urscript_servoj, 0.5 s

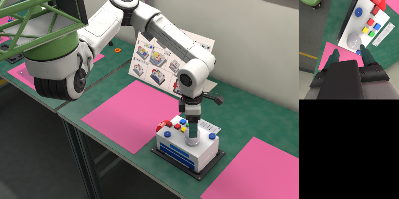R joints -34 97 114 112 -87 -65 144, 695 -117 194, 0 0 -100, 67 75 0, 68. Torso joints 534. Base. Camera 84 -771 1068, 43 64 -64, 79 -61 -8
servoj([-0.5955, 1.6851, 1.9953, 1.9588, -1.5145, -1.1337, 2.5203])
rq_move(70)
set_torso([0.534])
set_base([0.000, 0.000, 0.0000])

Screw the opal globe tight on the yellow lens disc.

servoj([-0.4602, 1.6611, 1.9624, 2.0068, -1.4836, -1.1788, 2.1037])
set_torso([0.536])
set_base([0.000, 0.000, 0.0002])
